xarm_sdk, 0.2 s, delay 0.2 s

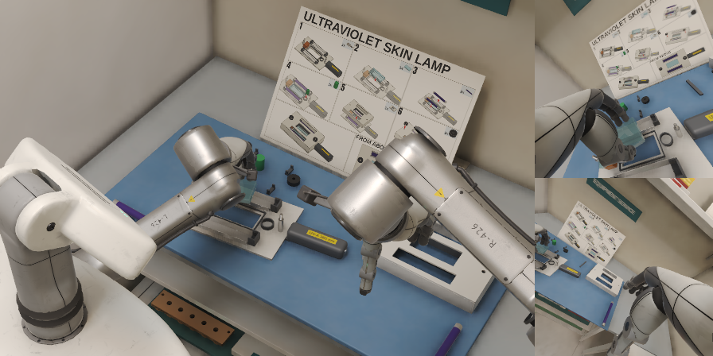R 487 -170 368, 0 0 -100, 100 0 0, 104, tips 9 -10 133, 25 112 135, 7 113 135, -11 113 131. L 686 242 100, 11 -3 -99, -93 -35 -9, 44, tips 14 -21 134, 26 -81 135, 7 -82 135, -11 -47 60. Base. Camera -280 -513 1315, 58 42 -70, 60 -80 2
right.set_servo_cartesian([487.3, -169.8, 367.6, -179.9, 0.0, 90.0])
right.set_gripper_position(850)
right.move_thumb(8.8, -10.0, 133.1)
right.move_index(24.9, 112.3, 134.9)
right.move_middle(6.5, 112.7, 135.3)
right.move_ring(-11.4, 113.1, 131.3)
left.set_servo_cartesian([686.2, 242.2, 100.0, -174.7, -4.0, -69.6])
left.set_gripper_position(362)
left.move_thumb(13.7, -21.0, 134.1)
left.move_index(25.8, -81.3, 135.4)
left.move_middle(7.1, -81.6, 135.2)
left.move_ring(-10.8, -46.7, 60.3)
base.move(0.0, 0.0, 0.0)

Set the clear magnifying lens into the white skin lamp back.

right.set_servo_cartesian([487.4, -169.5, 367.7, -179.9, 0.0, 90.0])
left.set_servo_cartesian([689.9, 224.9, 80.5, -174.2, -5.4, -78.7])
left.set_gripper_position(239)
left.move_thumb(14.7, -45.0, 128.1)
left.move_index(24.7, -70.2, 133.5)
left.move_middle(6.0, -69.5, 132.1)
left.move_ring(-10.8, -46.1, 60.4)
base.move(-0.2, 0.0, 0.0)
